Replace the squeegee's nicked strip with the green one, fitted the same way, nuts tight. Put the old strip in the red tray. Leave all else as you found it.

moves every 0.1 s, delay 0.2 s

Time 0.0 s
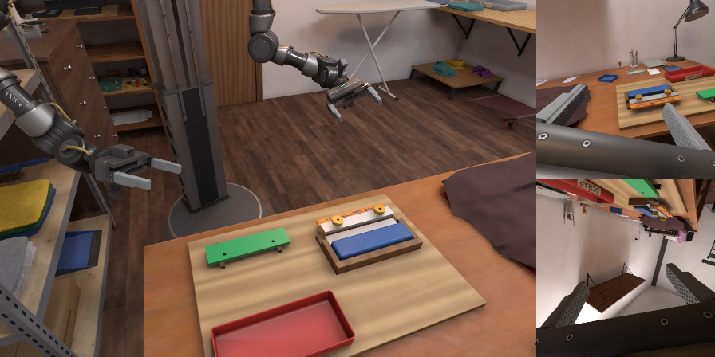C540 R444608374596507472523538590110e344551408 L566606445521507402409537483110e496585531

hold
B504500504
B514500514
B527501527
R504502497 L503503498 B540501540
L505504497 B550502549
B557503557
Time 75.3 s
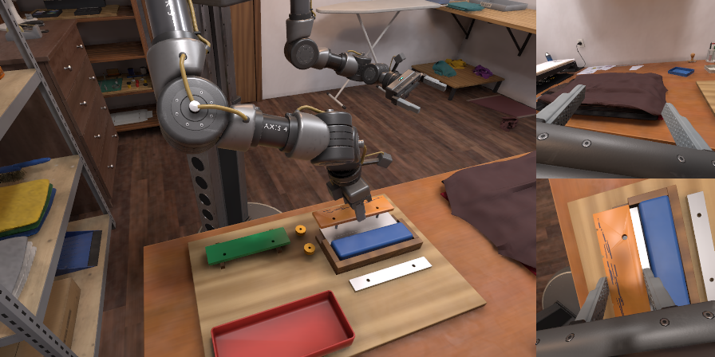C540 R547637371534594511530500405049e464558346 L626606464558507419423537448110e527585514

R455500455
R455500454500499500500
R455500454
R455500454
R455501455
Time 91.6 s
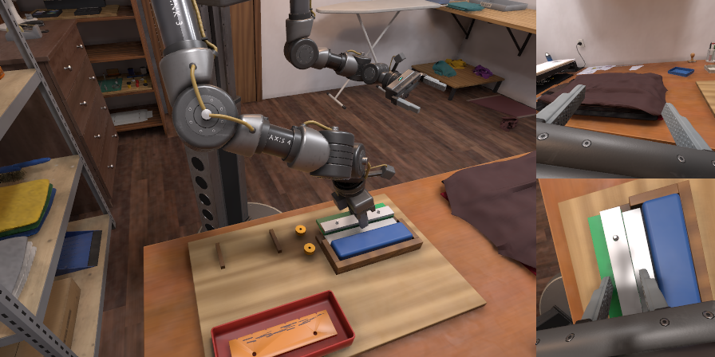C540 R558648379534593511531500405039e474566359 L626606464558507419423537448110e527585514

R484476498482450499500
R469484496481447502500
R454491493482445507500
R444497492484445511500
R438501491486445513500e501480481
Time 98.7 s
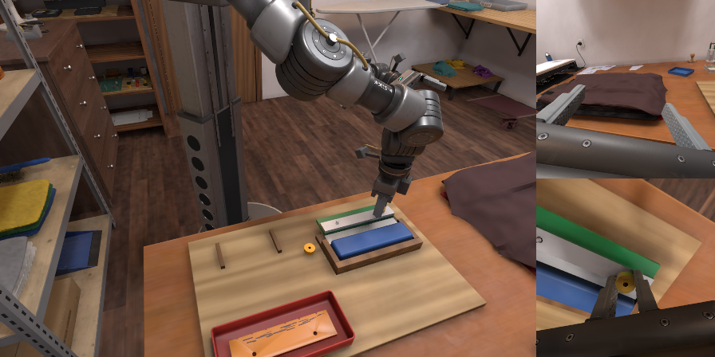C540 R571646383500600500579500561024e517549374 L626606464558507419423537448110e527585514

R500500500500562500500
R500500500500562500500
R500500500500563500500
R500500500500562500500
R500500501500562500500
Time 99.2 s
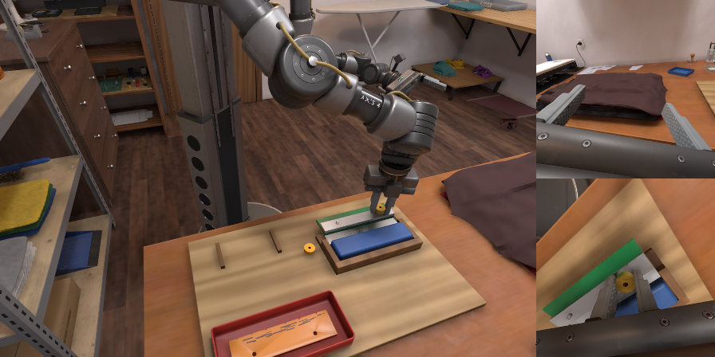C540 R571646383500600500594500465024e513555376 L626606464558507419423537448110e527585514

R500500501500562500500e486517511
R500500501500562500500
R500500501500562500500
R500500501500562500500
R500500501500562500500
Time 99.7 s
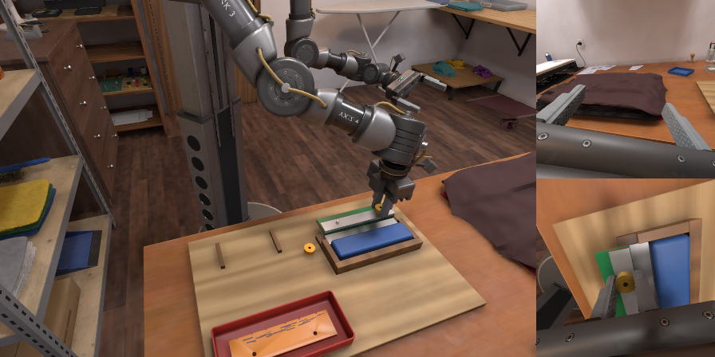C540 R571646384500600500509500400024e506563382 L626606464558507419423537448110e527585514

R500500501500557500510
R500500500500537500509
R500500500500515500500
hold
R500500500500496500500
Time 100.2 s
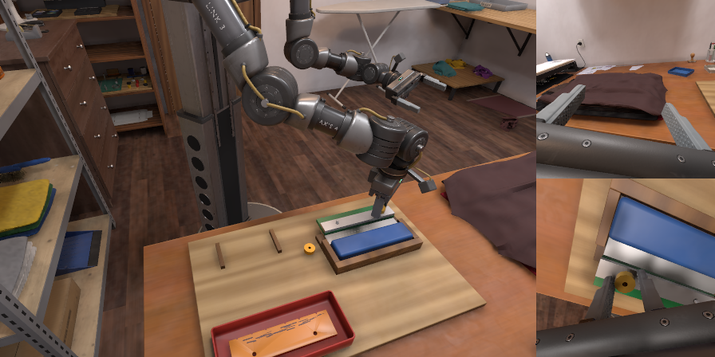C540 R571646384500600500436500423033e501568388 L626606464558507419423537448110e527585514

R500500500500474500500
R501499500500452500500
R500499499500440500500
R500500499500439500500
R500500500501438500500
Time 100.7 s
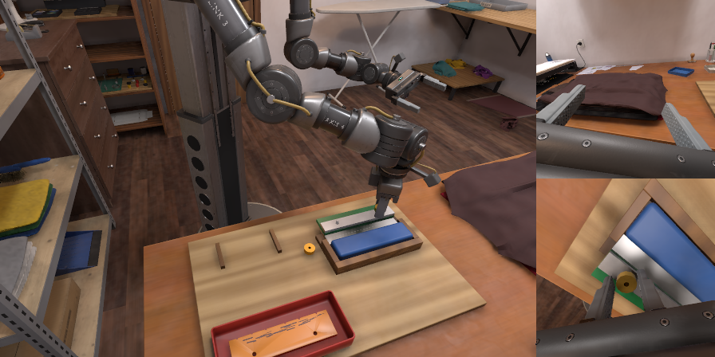C540 R571646384500600500488500401033e504565384 L626606464558507419423537448110e527585514

R500499500501439500500
R499499499500438500500
R500500500500439500500
R500500500500440500500
R500500500500440500500
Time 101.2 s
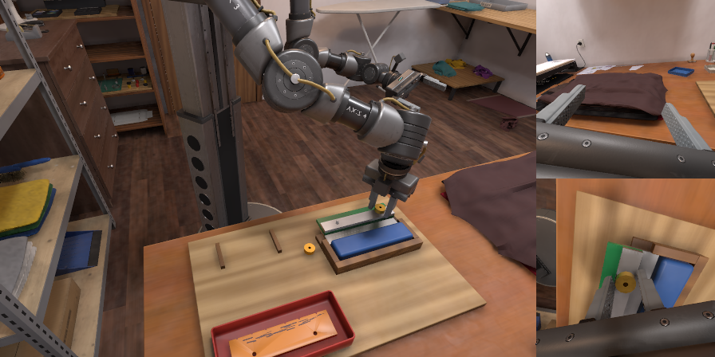C540 R571646384500600500590500456033e511557377 L626606464558507419423537448110e527585514

R500500500500438500500
R500499500500438500500
R500499500500439500500
R500500500500439500500
R500500500500438500500
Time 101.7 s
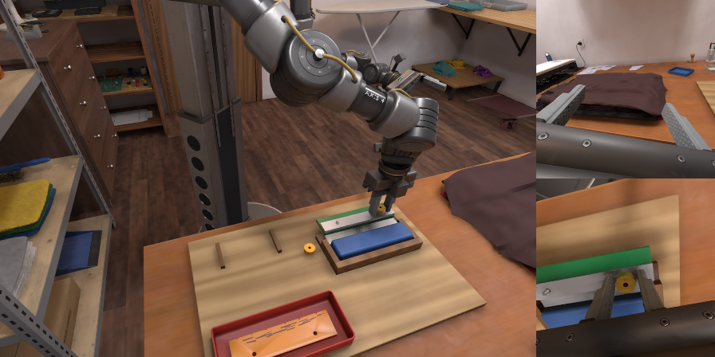C540 R571646383500600500578500562033e516550374 L626606464558507419423537448110e527585514

R500499501500439500500
R500499501500440500500
R500500500500439500500
R500500500500438500500
R500500500500439500500
